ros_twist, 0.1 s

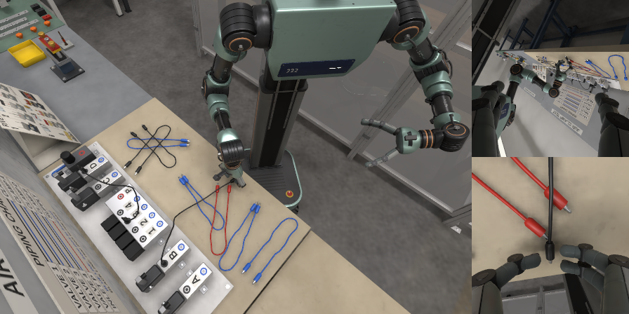R 285 -268 847, -7 4 -100, -83 -56 4, 24, tips 0 -21 130, 12 20 131, -12 20 131. L 302 188 1064, -23 -91 -34, 93 -10 -36, 126, tips 0 75 145, 12 -74 147, -12 -74 147. Base. Camera 732 -329 1780, -50 8 -86, 11 99 2

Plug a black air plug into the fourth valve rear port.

right_twist: {linear: {x: 0.001, y: 0.000, z: -0.035}, angular: {x: 0.00, y: 0.00, z: 0.00}}
right_gripper: {position: 0.024}
right_thumb: {thumb_x: 0.000, thumb_y: 0.000, thumb_z: 0.000}
right_index: {index_x: 0.000, index_y: 0.000, index_z: 0.000}
right_middle: {middle_x: 0.000, middle_y: 0.000, middle_z: 0.000}
left_twist: {linear: {x: 0.000, y: 0.000, z: 0.000}, angular: {x: 0.00, y: 0.00, z: 0.00}}
left_gripper: {position: 0.126}
left_thumb: {thumb_x: 0.000, thumb_y: 0.000, thumb_z: 0.000}
left_index: {index_x: 0.000, index_y: 0.000, index_z: 0.000}
left_middle: {middle_x: 0.000, middle_y: 0.000, middle_z: 0.000}
cmd_vel: {linear: {x: 0.000, y: 0.000}, angular: {z: 0.00}}
